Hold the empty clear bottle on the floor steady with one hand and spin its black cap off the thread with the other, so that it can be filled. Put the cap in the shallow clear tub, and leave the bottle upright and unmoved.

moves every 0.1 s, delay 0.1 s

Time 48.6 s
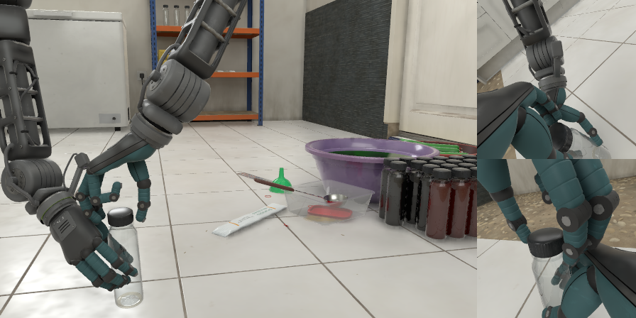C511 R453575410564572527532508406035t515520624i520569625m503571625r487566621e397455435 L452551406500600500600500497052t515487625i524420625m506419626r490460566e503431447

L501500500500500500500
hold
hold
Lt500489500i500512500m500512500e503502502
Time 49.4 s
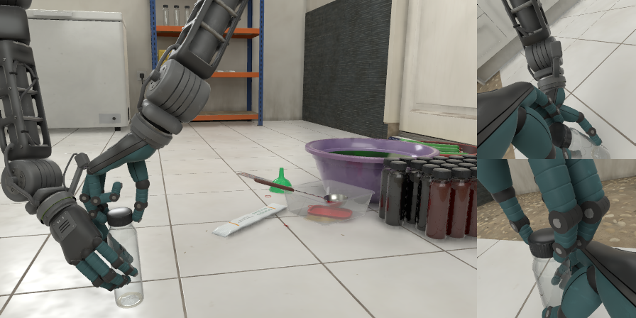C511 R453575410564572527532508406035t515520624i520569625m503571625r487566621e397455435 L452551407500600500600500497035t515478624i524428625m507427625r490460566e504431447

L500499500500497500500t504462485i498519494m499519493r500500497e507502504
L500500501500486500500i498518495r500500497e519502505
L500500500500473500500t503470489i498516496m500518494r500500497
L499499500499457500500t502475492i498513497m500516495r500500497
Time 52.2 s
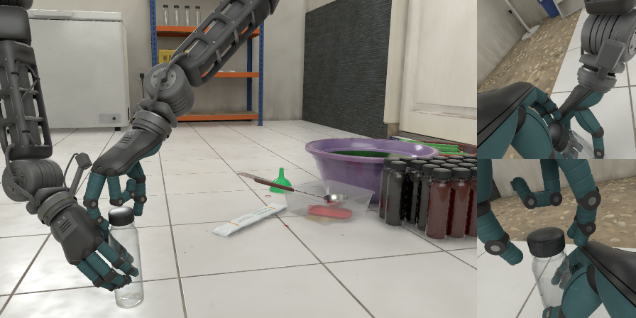C511 R454575410564572527532508405035t514520624i520569625m503571625r487566621e397455436 L452551407500600499578500563053t515487624i524419625m506419625r490460565e518434454

L501498496501556500500
L502499499502548499500
L501499502502534499500e474508503
L501500503501517499500
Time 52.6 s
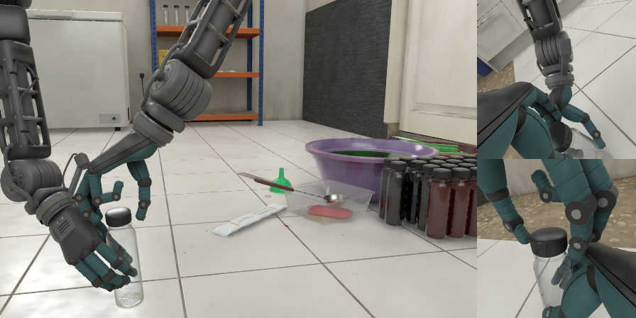C511 R453575409564572527532508406035t515520624i520569625m503571625r487566621e397455435 L452550406500600500600500502053t515487624i524419625m506419625r490460566e505430446

hold
hold
hold
Lt500495500i500505500m500505500
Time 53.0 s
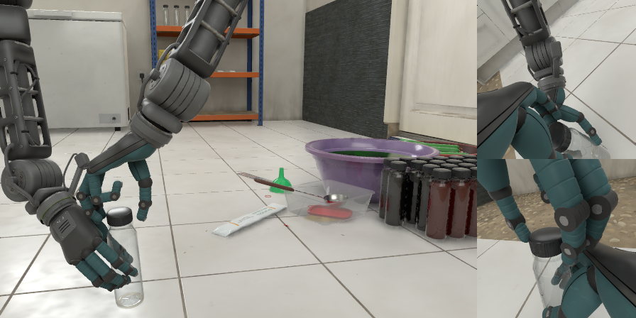C511 R453575409564572527532508406035t515520624i520569625m503571625r487566621e397455435 L452551406501600500600499497053t515487624i524419625m506419625r490460566e504431447

Lt500488500i500512500m500512500
Lt500496500i500505500m500505500
Lt500490499i500505499m500505499r500500499
Lt502477494i499510497m500510496r500500497e503503503
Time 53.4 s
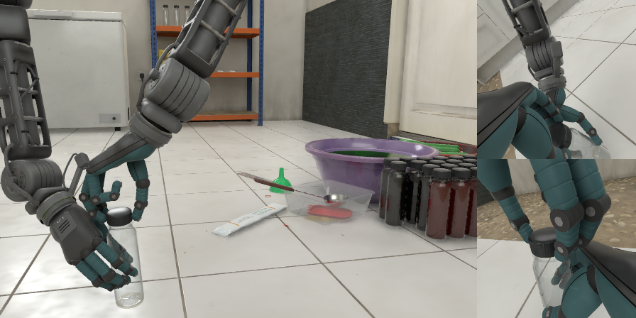C511 R453575410564572527532508406035t515520624i520569625m503571625r487566621e397455435 L452551406501600500600499498037t515479624i524428625m506427625r490460565e504431447

L500500501500497500500t503463487i498518495m499518493
L500500502500486500500t503463486i498519495m499519493r500500497e518502506
Re503499496 L500500500500472500500t504464486i498519495m499520493r500500497
L501500499500457501500t505463485m500521492
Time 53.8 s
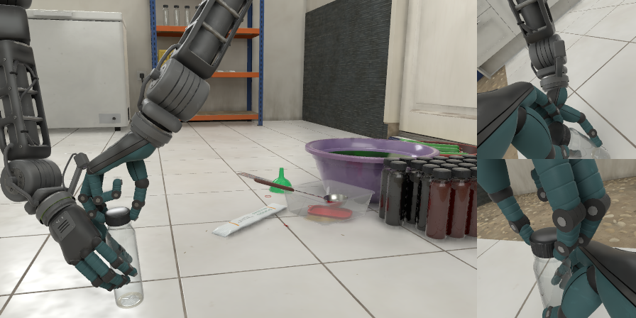C511 R453575409564572527532508406035t514520624i520569625m503571625r487566621e398455435 L452551406501600500599499516031t514475624i524431625m505428625r490460561e510431449

L500499499499447501500t504466487i498516495m500519493r500500497
L498499501499441501500t503474492i498512497m500514495e519507513
L497500501499440500500t503482495i498508498m500510497r500499497e514527536
L499501502500441499500t503489498i498504499m500507498r500499497
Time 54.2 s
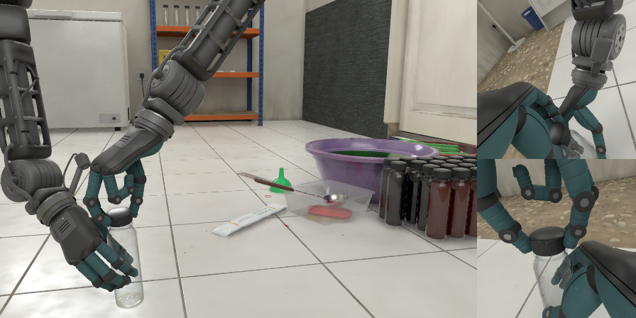C511 R453575409564572528532508406035t514520624i520569625m503571625r487566621e397455435 L452550406500600501560500580031t514475624i524430625m506428626r490460558e518434454

L500501502499443499500i499505499m500509497e488541555
L501501501499449500500t503485497i499507499m500511497r500499499
L501501501499458500500t504478494i499510498m500513495r500498500
L502502501499475499500t503474492i498513497m500515495r500498500
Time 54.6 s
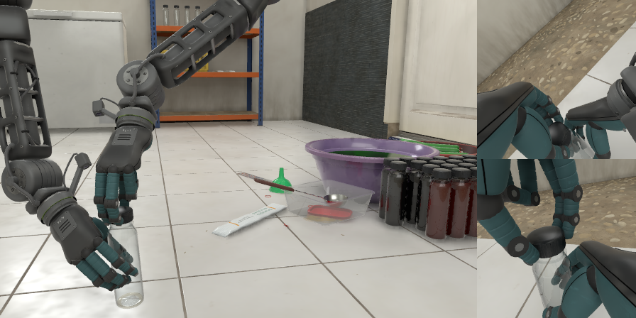C511 R453575410564572527532507406035t514520624i520569625m503571625r487566621e397455436 L452550406500600501494499600032t516476624i524430625m506429625r490458556e512446470

L502502501499490499500t502475492i498512497m500514495
L502502501
Lt501477493
Rt503539485i501481494m501488496r500495499
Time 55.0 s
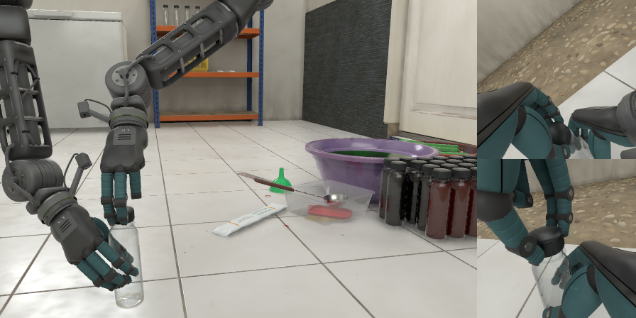C511 R454575410564572527532507406035t514520624i520569625m503571625r487566621e397455436 L452550406500600500485500599031t516475624i524430625m505429625r490457556e510447471

L499501501
L500498501t501479494i498510497m500513496
L500496501m500512496
L501494500
